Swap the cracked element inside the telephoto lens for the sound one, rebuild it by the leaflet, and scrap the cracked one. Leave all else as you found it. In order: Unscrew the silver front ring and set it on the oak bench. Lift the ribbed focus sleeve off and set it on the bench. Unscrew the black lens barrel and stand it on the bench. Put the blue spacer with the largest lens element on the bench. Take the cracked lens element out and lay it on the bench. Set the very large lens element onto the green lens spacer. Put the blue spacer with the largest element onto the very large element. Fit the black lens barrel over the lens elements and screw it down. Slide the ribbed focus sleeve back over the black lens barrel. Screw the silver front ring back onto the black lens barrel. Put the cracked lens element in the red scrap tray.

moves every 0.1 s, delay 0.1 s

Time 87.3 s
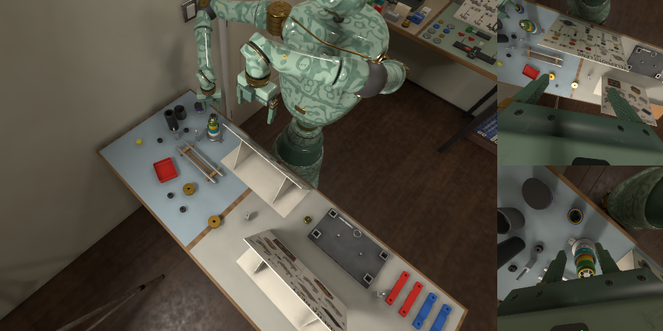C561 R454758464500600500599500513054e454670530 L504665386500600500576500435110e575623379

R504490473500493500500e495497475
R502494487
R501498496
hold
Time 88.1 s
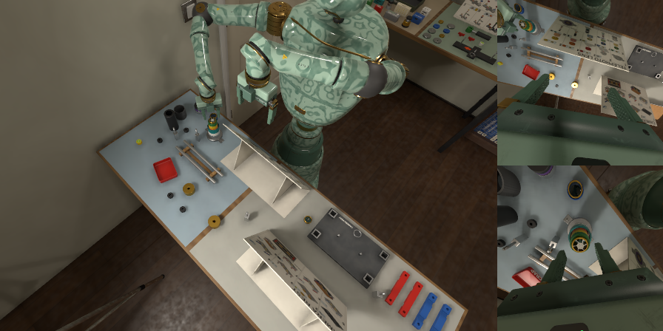C561 R455754451500600500597500524054e451668518 L504665386500600500576500435110e575623379

R500515501
R501514501
R501509501
hold
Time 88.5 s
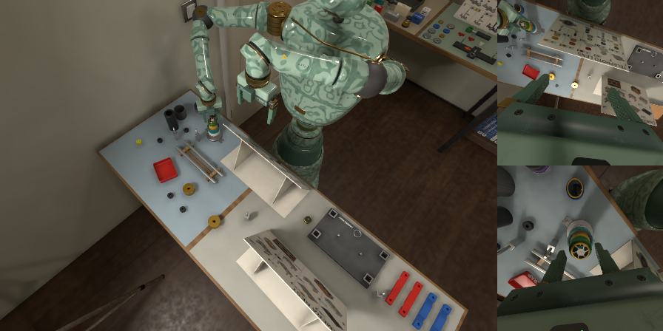C561 R455760452500600500597500524054e451671517 L504665386500600500576500435110e575623379

hold
R500499500500500500494
hold
R500499500500500500494
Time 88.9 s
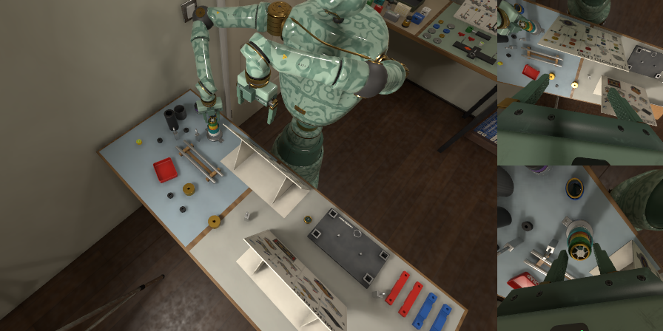C561 R455761452500600500597500524048e451671517 L504665386500600500576500435110e575623379

hold
R501500501500500500494
hold
R501499500500500500494
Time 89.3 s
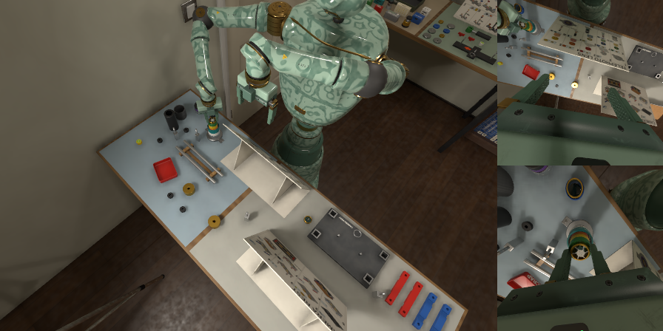C561 R455761452500600500597500524036e451671517 L504665386500600500576500435110e575623379

R500499500
hold
hold
R501499500500500500494
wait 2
R500490500
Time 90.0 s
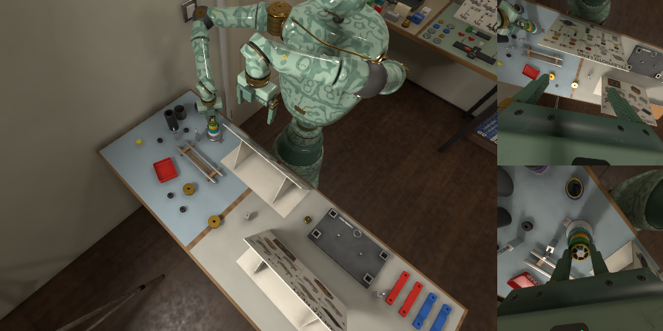C561 R455761452500600500597500524034e451671517 L504665386500600500576500435110e575623379

R499480501
R493476506
R486480512
R476496519
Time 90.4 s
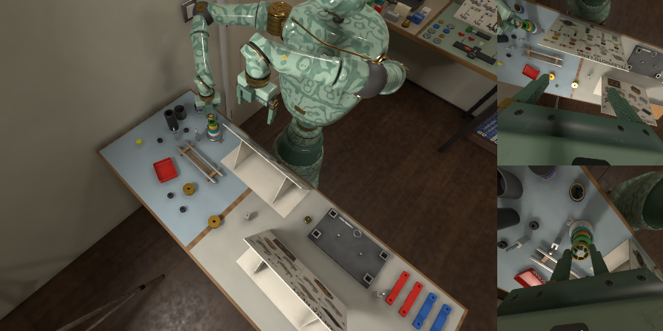C561 R453753454500600500597500524034e452669520 L504665386500600500576500435110e575623379

R467513525
R463523529
R463526529500500501500
R469530525e502508504
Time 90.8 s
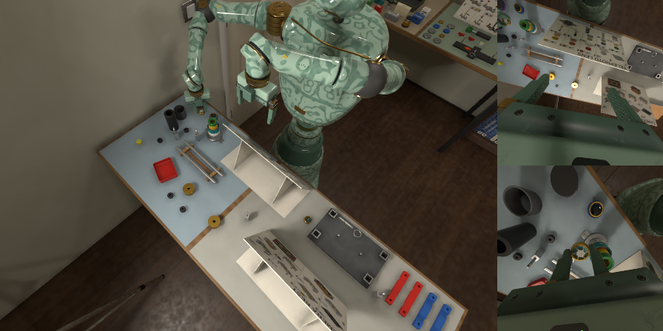C561 R439759464501600500597499524034e453670527 L504665386500600500576500435110e575623379

R475535520e500509496
R485539512
R493541505
R498540502
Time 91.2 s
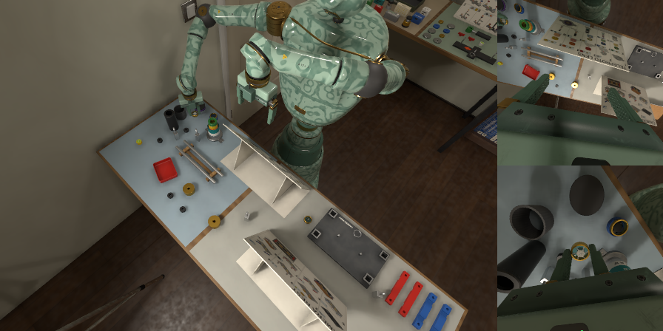C561 R430775472501600500597499524034e454675526 L504665386500600500576500435110e575623379

R500536501
R501526500
R501515499
R501506499
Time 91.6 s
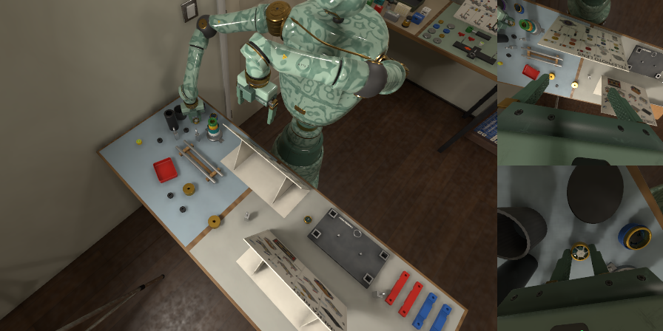C561 R430789472501600500597499524034e454683520 L504665386500600500576500435110e575623379

hold
hold
R501500500500500500515
hold
hold
